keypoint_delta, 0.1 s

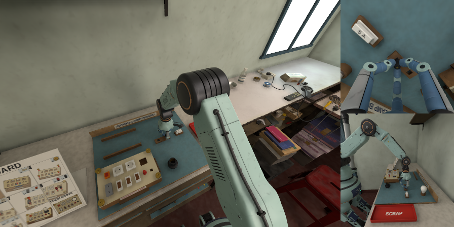R -25 683 506, 0 100 0, -72 0 -69, 11, tips 0 -13 146, 11 7 146, -12 7 146. Base. Camera 732, 0 70 71, 100 0 0

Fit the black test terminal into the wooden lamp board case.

R500492500492501492508501508t500514493i482490489m518490489 B500500500
